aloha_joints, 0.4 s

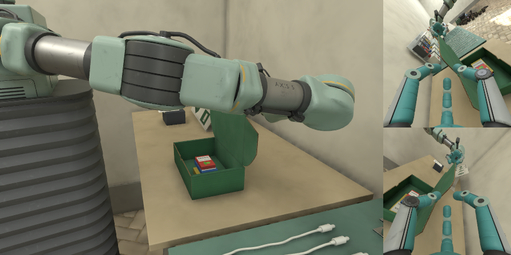R joints 80 53 -94 47 -39 102 128, 586 -318 286, 14 97 -21, 99 -12 12, 28, tips 0 -22 147, 19 11 147, -19 11 147. L joints 70 12 -52 40 -81 95 151, 628 -34 287, -14 -97 -21, -98 17 -12, 28, tips 0 22 147, 19 -11 147, -19 -11 146. Torso joints 421. Base. Camera 194 -819 441, 37 87 -34, 92 -40 -3
[1.213, 0.207, -0.899, 0.705, -1.410, 1.666, 2.632, 0.20, 0.000, 0.022, 0.147, 0.019, -0.011, 0.147, -0.019, -0.011, 0.146, 1.394, 0.918, -1.646, 0.822, -0.682, 1.788, 2.241, 0.20, 0.000, -0.022, 0.147, 0.019, 0.011, 0.147, -0.019, 0.011, 0.147, 0.421, 0.000, 0.000, 0.000]

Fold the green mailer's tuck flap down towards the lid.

[1.206, 0.186, -0.898, 0.709, -1.411, 1.640, 2.648, 0.20, 0.000, 0.022, 0.147, 0.019, -0.011, 0.147, -0.019, -0.011, 0.146, 1.387, 0.915, -1.637, 0.870, -0.658, 1.721, 2.277, 0.20, 0.000, -0.022, 0.147, 0.019, 0.011, 0.147, -0.019, 0.011, 0.147, 0.421, 0.000, 0.000, 0.000]
